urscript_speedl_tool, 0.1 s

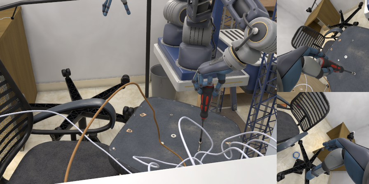R -89 337 1220, 0 100 0, -98 0 -18, 81, tips 13 -10 103, 18 89 104, 3 90 105, -11 90 102. L 194 408 690, -5 100 1, 90 5 -44, 22, tips 14 -20 104, 21 -54 105, 6 -54 105, -8 -36 47. Camera 1289, 0 51 86, 100 -1 0

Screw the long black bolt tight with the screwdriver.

speedl(in_tool([0.000, 0.000, 0.000, 0.00, 0.00, 0.00]), a=5) # right
rq_move(0) # right
set_thumb([0.000, 0.000, 0.000]) # right
set_index([0.000, 0.000, 0.000]) # right
set_middle([0.000, 0.000, 0.000]) # right
set_ring([0.000, 0.000, 0.000]) # right
speedl(in_tool([0.005, 0.007, -0.001, 0.01, 0.09, 2.00]), a=5) # left
rq_move(232) # left
set_thumb([0.000, 0.000, 0.000]) # left
set_index([0.000, 0.000, 0.000]) # left
set_middle([0.000, 0.000, 0.000]) # left
set_ring([0.000, 0.000, 0.000]) # left
